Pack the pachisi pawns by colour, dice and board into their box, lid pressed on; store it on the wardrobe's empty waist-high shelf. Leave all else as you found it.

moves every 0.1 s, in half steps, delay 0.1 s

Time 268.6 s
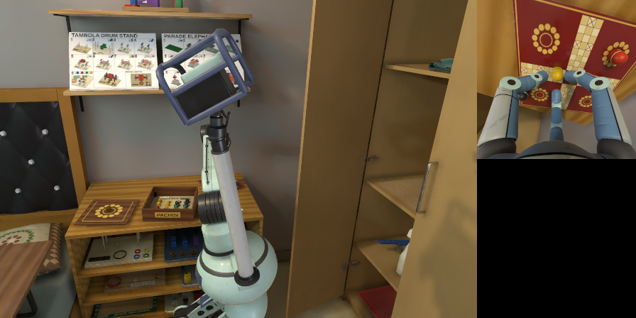C521 R481700684500600500483500599032t500476647i520512647m479512647e473607603

R497526501
R499524502t500505500i495498500m505497500
R500518500
R500512500t500505500i495497500
Rt500503499i496498498m504498498
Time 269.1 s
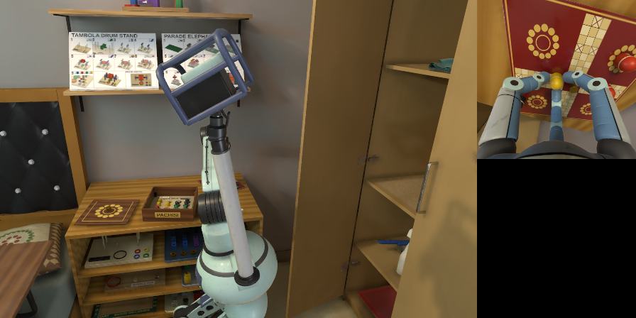C521 R480706684500600500483500599024t500480647i517510647m483510647e472610604

Rt500508497i490494495m510494495
Rt500502499i497498499m503498499
Rt500505498i494496498m506497498
R500496500t500508496i490494495m510494495
R500472500t500509496i488493494m512493494
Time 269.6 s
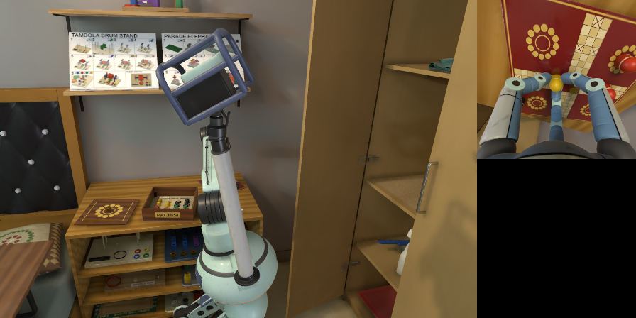C521 R480706684500600500483500599018t500482646i514508646m485508646e472610604

R496448495i490494495m510494495
R477436480500492500500t500508497
R454438465500484500500m509495495
R433450449500480500500t500507497i491494495
R421466438500476500500m509495496
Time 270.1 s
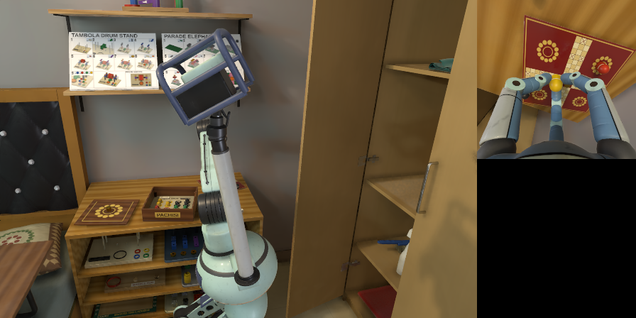C521 R474692678500600501475499597017t500483646i514508646m486508646e469601598

R414474434499474502500t500506497i492495496m508496496
R413478433497474501500
R413480433498474499500i493495496m507496496
R412484430500472500500i492495496
R414488431499472502500t500507497m508495496
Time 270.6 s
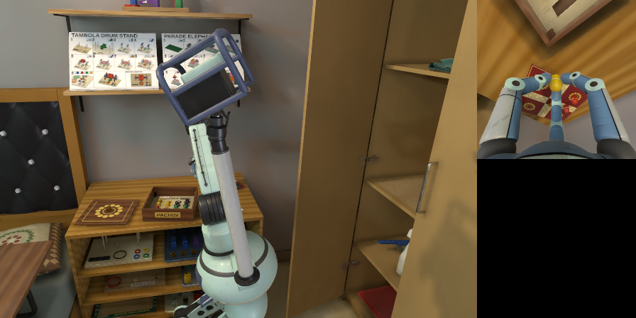C521 R448686658500600501450499587017t500483646i514508646m486508646e455585580

R413492433497474501500i491495495m509495496
R411496432497474501500t500508497i491494495
R413498433499472502500
R413502433500472500500
R414508434500474500500
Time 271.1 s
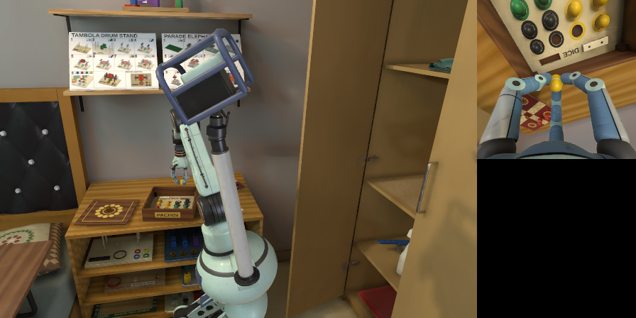C521 R426685642500600501432500573017t500483646i514508646m486508646e447580570

R433522446499478502500
R453536462499484502500t500506497i492495496m508495496
R475548479497492501500i493495496m507495496
R488554492t500506498
R497552498
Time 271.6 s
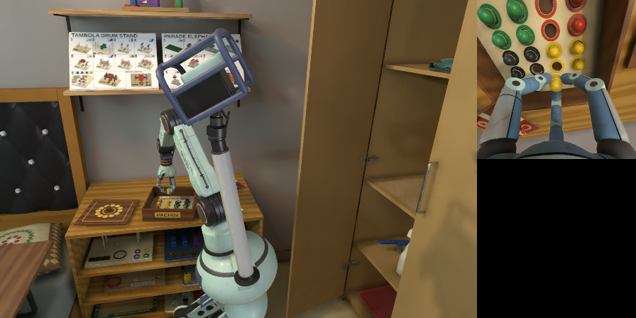C521 R412693631500600500421500562017t500482646i514508646m486508646e440581565

R498544499t500507497i492495496m508496496
R500528500502500501500
Rt500506497i493496497m507496497
hold
hold
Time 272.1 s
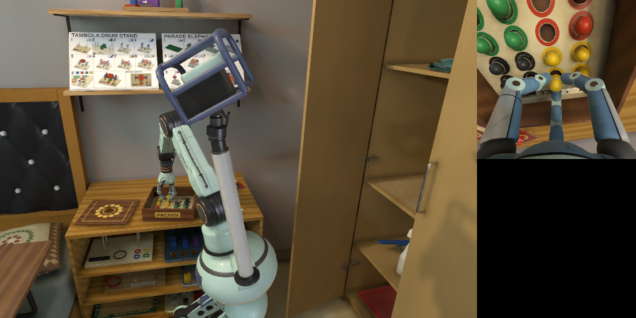C521 R412701631500600500421500562017t500482646i514508646m486508646e438585568

R503510499
R503520499
R502522501
R500516500t500504498i495496497m505497497
R500508500t500502499i498499499m502499499
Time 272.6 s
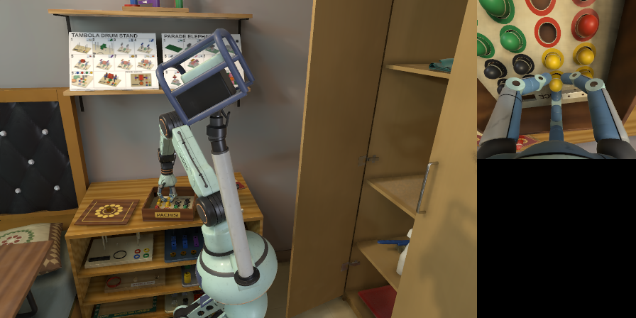C521 R412705631500600500421500562018t500482646i514508646m486508646e437586570

R500504500t500499500i501501500m499501500
Rt500497500i503502500m497502500
Rt500495500i504503500m496502500
Ri504502500
Rt500496500
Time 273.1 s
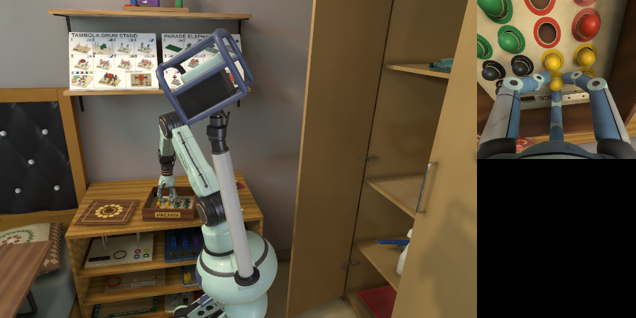C521 R412706631500600500421500562023t500480645i516510646m483510646e437586570

R500498500t500497501i503501501m497501501
R500476500t500497501
R502450501t500499501i502501501m498501501
R506430506m499501500
R511424517i501501500
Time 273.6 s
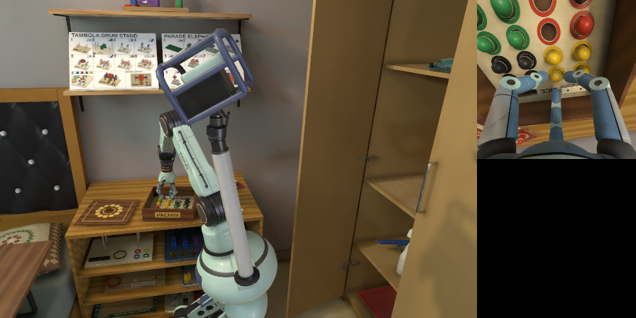C521 R413699631500600500421500562030t500476646i520511647m480511647e438584568

R528440540501506498500
R548464565501512498500
R561482581503514499500
R565492583504512498500
R565498583504512498500
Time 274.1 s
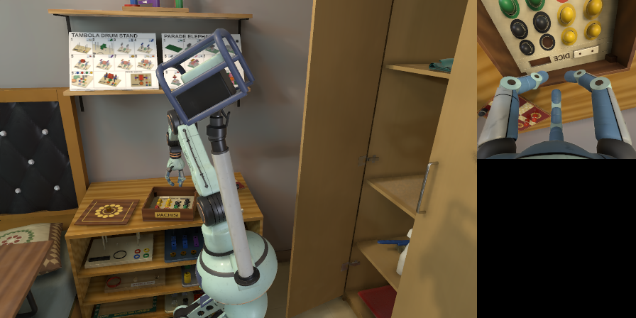C521 R424687646500600502427499568031t500476647i520512647m480511646e444582570

R565502586504514498500
R564506585504512498500
R567508587506512499500
R565508583506512499500
R565510586506514499500
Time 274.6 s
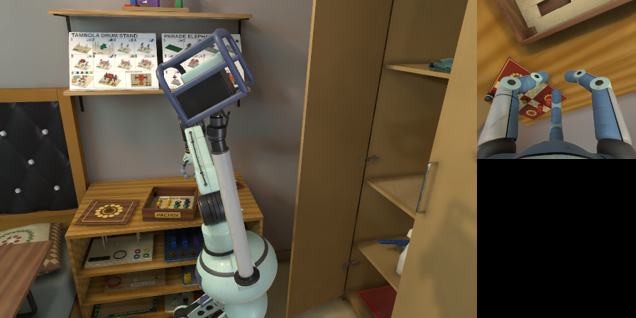C521 R442687669502600505435498576031t500476647i520512647m480511646e451591585

R564514585504512498500
R565516583504512498500
R565518583506512499500
R563520582506512499500
R560522580506512499500
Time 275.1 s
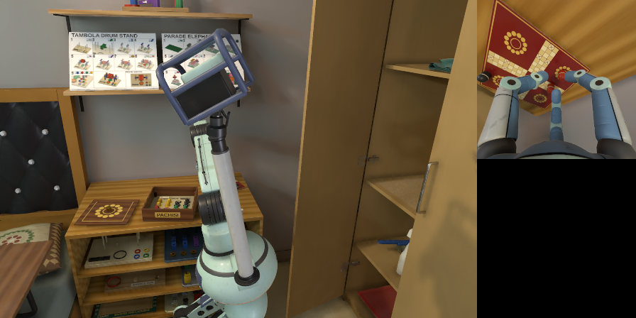C521 R461692694504600507445496584031t500476647i520512647m480511646e464613605

R553524573504510501500
R536530548503506499500
R516536523
R502522508
hold
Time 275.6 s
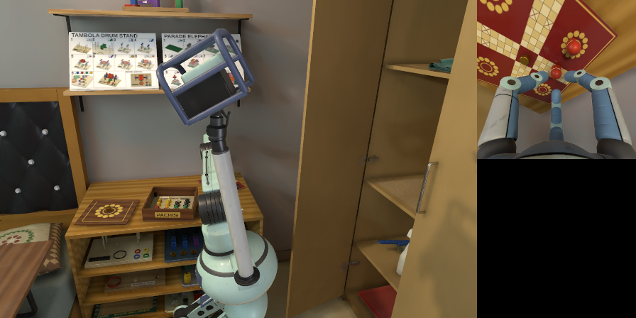C521 R470699705505600508450495586031t500476647i520512647m479511646e470632613

hold
hold
R501510498
R502522497
R501526498
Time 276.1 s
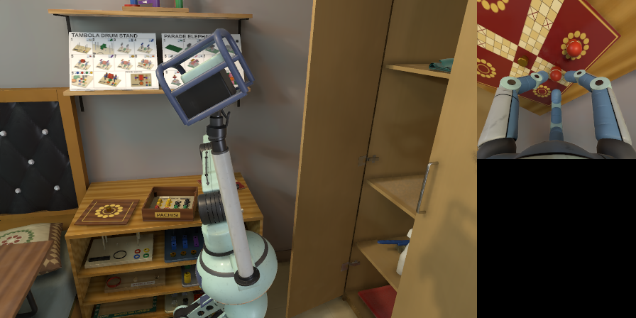C521 R470701705505599509450495586031t500476647i520512647m479511646e470633613

R500524500t500505500i496497500m504498500
R500518500
R500510500t500505500m504498500
Rt500501500m501500500
Rt500505498i493496497m507496497
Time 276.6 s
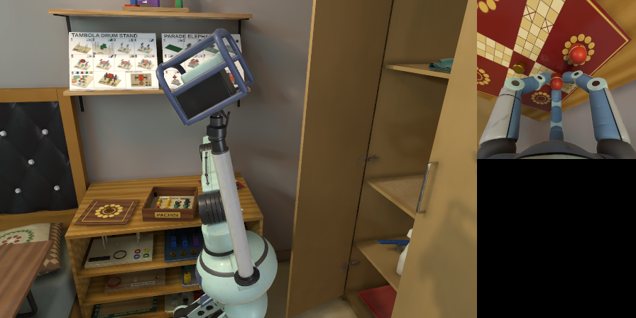C521 R470706705505599509450495586022t500481647i517509647m483510646e470633613

Rt500502500i498499500m502499500
Rt500505499i495497498m505497498
R500496500t500508496i490494495m510495495
R500474500t500510495i487493493m513493493
R496450495t500507496i490494494m510494495
